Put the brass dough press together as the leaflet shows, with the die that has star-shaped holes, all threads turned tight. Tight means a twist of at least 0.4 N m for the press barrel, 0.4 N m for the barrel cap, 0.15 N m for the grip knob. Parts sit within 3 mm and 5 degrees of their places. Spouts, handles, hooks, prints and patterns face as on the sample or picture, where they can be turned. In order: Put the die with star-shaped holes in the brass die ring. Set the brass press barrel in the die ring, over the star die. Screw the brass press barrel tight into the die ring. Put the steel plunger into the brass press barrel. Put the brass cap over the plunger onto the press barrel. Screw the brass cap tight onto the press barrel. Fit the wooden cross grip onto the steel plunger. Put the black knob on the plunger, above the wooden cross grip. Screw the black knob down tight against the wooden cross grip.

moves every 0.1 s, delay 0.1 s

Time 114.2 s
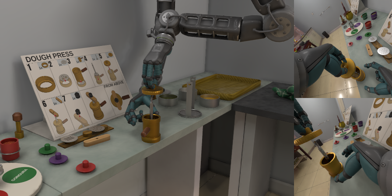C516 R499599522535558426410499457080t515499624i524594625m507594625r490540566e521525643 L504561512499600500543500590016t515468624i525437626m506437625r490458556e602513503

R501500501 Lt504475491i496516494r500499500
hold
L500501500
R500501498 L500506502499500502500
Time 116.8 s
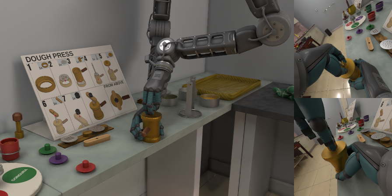C516 R504607511535558426410499456062t515508624i524584626m507586625r490540566e516527629 L504584513496600499541503591017t515469624i523437625m506438625r490457556e599514503

Rt501518499i499495500m500492499r500500497
Rt501526497i499489500m499488498
Rt501524497m499487498r500500497
Rt501527496i500489499m500482497r500500497 L500501500500501500500
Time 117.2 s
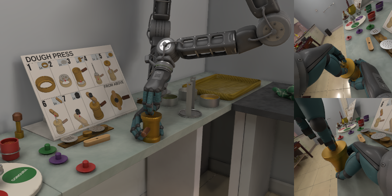C516 R504607511536558426410499456059t515510625i523582625m506586625r490540564e516527629 L504584513496600499541503591017t515469624i524437626m506437625r490457556e599514503

Rm500482497 L500502500500504500500
Ri499491499r500500497 L500503500500508500500
L500503500500516500500
Rt502528495r500501497 L500503500500526500500
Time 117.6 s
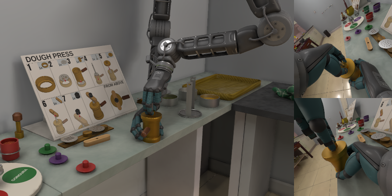C516 R504607511535558426410499456058t515510625i524579625m506585625r490540560e516527629 L504584513496600499548503588017t515469624i524437626m506437625r490457556e600513498

L500503500501540500500e502485439
L499503500501551500500t502477492
Rr500501499 L500503499501556500500e483473416
L500503500501557500500
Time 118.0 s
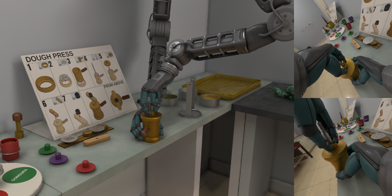C516 R504607511535558426410499456057t515510625i524580625m506586625r490541557e516527629 L504584514496600501589503546017t514469624i524437626m506437625r490457556e599505470

L499503501501557499500
Rr500501499 L499503502500556499500
L500503501501549499500
L501503501501543499500e456477464
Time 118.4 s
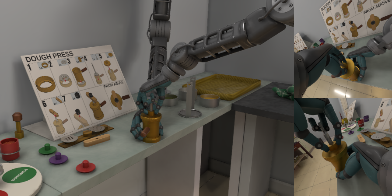C516 R504607511535558426410499456057t515510624i524579625m506586625r490543556e516527629 L505585514498600503595503469017t513470624i524438625m506437625r490457556e582493444

L501503501501539499500t505476491i498513495e460482475
L501503501501535500500e462485481
L501503501501532500500e463488486
L501503501501530499500e465491490
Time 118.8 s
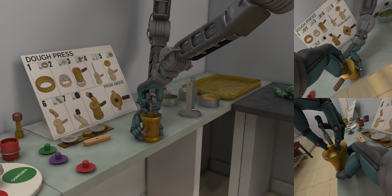C516 R504607511535558426410499456057t515510624i524579625m506586625r490543556e516527629 L505585514500600504567503426017t514470624i524439625m507438624r490457556e566486435

L501502502501530499500
L501502502501532499500e466496496
L501502502500533499500
L502502502501535499500
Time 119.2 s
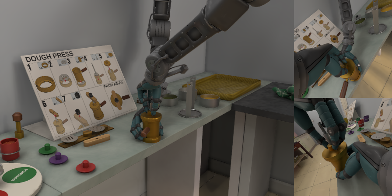C516 R504607511535558426410499456057t515510624i524579625m506586625r490543556e516527629 L505585513502600503530503404017t515470624i524438625m507438624r490457556e554484433

L502503502501543499500
L502503502501552499500
L503503502501556499500e456514518
L503503502501557499500
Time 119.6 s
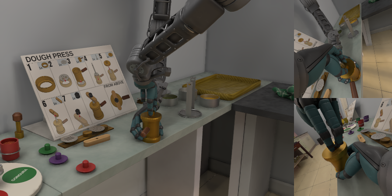C516 R504607511535558426410499456057t515510624i524579625m506586625r490543556e516527629 L505586513503600502467503406017t516470624i524438625m507438624r490457556e540488437

L503503501500557499500
L503503501500557499500
L504503501500557499500e456508529
L504503500499558499500e458505530
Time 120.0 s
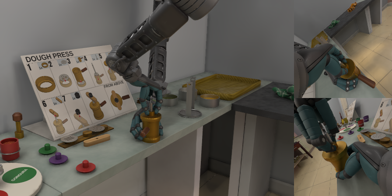C516 R504607511535558426410499456057t515510624i524579625m506586625r490543556e516527629 L505586513503600499409502458017t516470624i524438625m507438624r490457556e522492447

L504503500499558499500e462503530
L504503500499557499500e467502529
L503503499499557499500e471500528
L503502499499557499500
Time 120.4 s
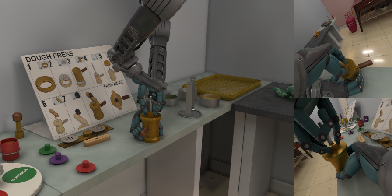C516 R504607511535558426410499456057t515510625i524579625m506585625r490543556e516527629 L506586513501600497404502527017t517470624i524438625m507439624r490457556e511492456

L503502499499557499500
L503502499499555499500
L502502499499546499500t499476491m499508497
L502502499499534499500
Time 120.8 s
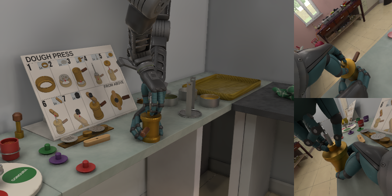C516 R504607511535558426410499456057t515510624i524579625m506586625r490543556e516526629 L506586513497600496459502591017t518470624i524438625m507438624r490457556e499490466

L502502499500519499500
hold
hold
L501499500500500500500
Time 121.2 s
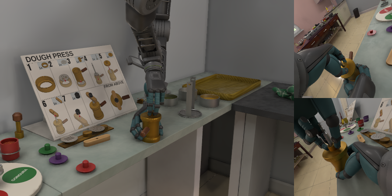C516 R504607511535558426410499456057t515510624i524579625m506586625r490543556e516526629 L506586513497600497481502598016t518470624i524438625m506438624r490457556e497489468

Lt498476491
hold
R501500499 L501500499
L500499500
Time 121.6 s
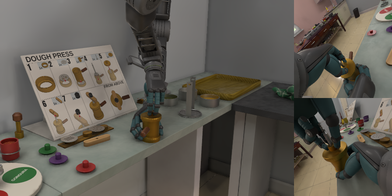C516 R504607511535558426410499456057t515510624i524579625m506586625r490543556e516527629 L506586513497600497481502598017t517469624i524438625m506438625r490457556e497489468

hold
hold
L500500499
R500500499 Lt499478492
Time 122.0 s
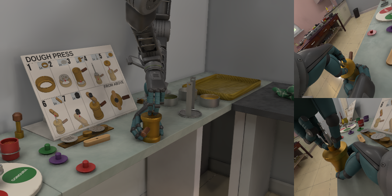C516 R504607511535558426410499456057t515510624i524579625m506586625r490543556e516526629 L506586513497600497481502598017t515469624i524438625m506438625r490457556e497489468

Lt500489497i499506498m500504498
Lt501500500i500499500m500499500
Lt500502500i500498500m500498500
Lt500504500i500496500m500496500
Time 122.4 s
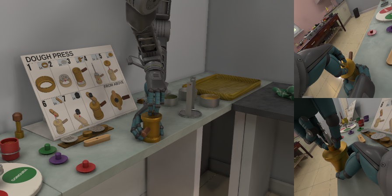C516 R504607511535558426410499456057t515510624i524579625m506586625r490543556e516526628 L506586513497600497481502598019t516471624i524436626m506437625r490457556e497489468

Lt500504500i500496500m500495500
hold
L500500500i500498500r500501503
Lr500501505
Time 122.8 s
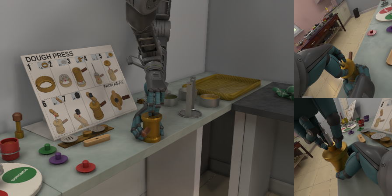C516 R505607511535558426410499456057t515510624i524579625m506586625r490543556e516526628 L506586513497600497481502598028t515475624i524432626m506432625r490457556e497489468

L500500500500493500500m501499500r500501505
L499500500500482500500r500501505
L499500500500468499500r500501505
L499500500500455499500r500501504
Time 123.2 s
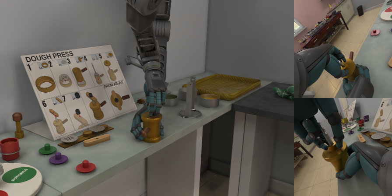C516 R505607511535558426410499456057t515510624i524579625m506586625r490543556e516526628 L506586513498600497465502594029t515475624i524431626m506431625r490459563e500490466

L499500500501446500500r500501502
L499500500501444501500
L499499499501444500500
L499499500501444500500
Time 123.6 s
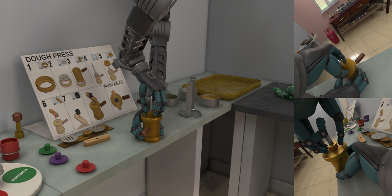C516 R504607511535558426410499456057t515510624i524579625m506586625r490543556e516526628 L506586513500600497415502552029t515475624i524431626m506431625r490460566e507493459

Ri498491499m501483497 L499500499500444501500
L500500500500444501500e534496472
L500500500501444501500
L499500500501445501500
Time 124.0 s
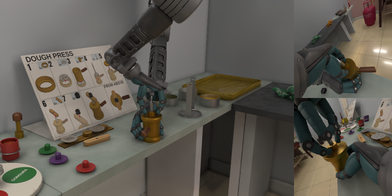C516 R504607511535558426410499456057t515510624i523579625m507586625r490543556e516527629 L506586514502600498406502465029t515475624i524431626m507431625r490460566e525492445

L500500499500445501500
L500500500500444502500
L500500500500444502500e543485480
L500500500499444502500
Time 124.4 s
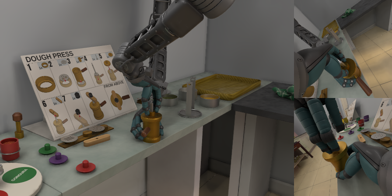C516 R504607511535558426410499456057t515510624i523579625m507586625r490543556e516527629 L505586514502600500461501408029t515475624i524431626m507431625r490460566e543488436

L500500501499450502500
L501500502500459502500e535497496
L501500502500464502500
L501500502500466501500
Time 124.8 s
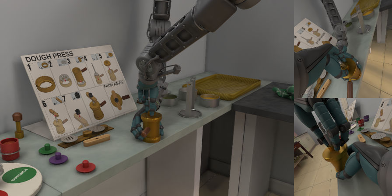C516 R504607511535558426410499456057t515510624i523579625m507586625r490543556e516526628 L505585514501600500527500404029t515475624i524431626m507431625r490460566e557485434

L500499502500466501500
L500500501500466501500
L501500501499465501500t500500501e542516519
L500500501499463500500e540517522
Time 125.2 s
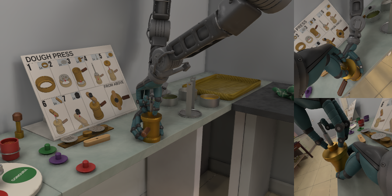C516 R504607511535558426410499456057t515510624i523579625m507586625r490543556e516526628 L505585514500600501569500427030t515476624i524431626m507431625r490460566e573490439

L498500501499460501500
L498500500499456501500e546525542
L500500501499450501500t500499499
L499500499499445501500
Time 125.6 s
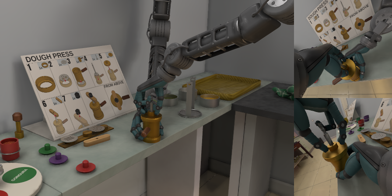C516 R504607511535558426410499456057t515510624i523579625m507586625r490543556e516526628 L504585514500600500595500469031t514477625i524431626m507431625r490460566e586496449

L500500500499443500500t501498499e539531583
L500500499499443500500
L499500500499443500500e511524589
L500500501499443500500e496521584
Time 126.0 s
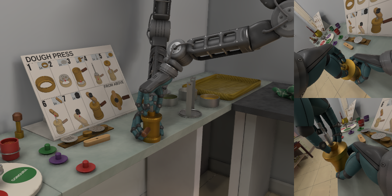C516 R504607511536558426410499456057t515510624i523579625m507586625r490543556e516527629 L504585512500600501584500554031t514477624i524431626m507431625r490460566e603510489

L499499501499443500500t502498500e478522559
L499499501499443500500e462524532
L498499501499443500500t501499500e456523523
L498499503499447499500e461517534
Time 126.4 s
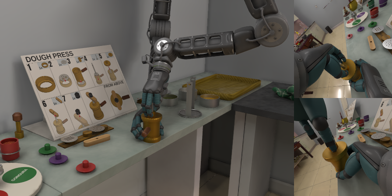C516 R504607511535558426410499456057t515510624i523580625m507586625r490543556e516527628 L504585512499600500519500598031t514477624i524431626m507431625r490460566e591519506

Rt503527496 L498499504499458499500
L500499505500471499500t501497500
L500499502500486499500t500499500
L499500501
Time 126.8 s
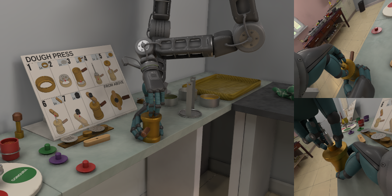C516 R504607511535558426410499456057t515510624i523580625m507586625r490543556e516527628 L504585512500600500468500595029t515475624i524431626m507431625r490460566e584521517

L499500500500500500500t500501500
hold
L500500501t500496500i499506500m500505500
hold
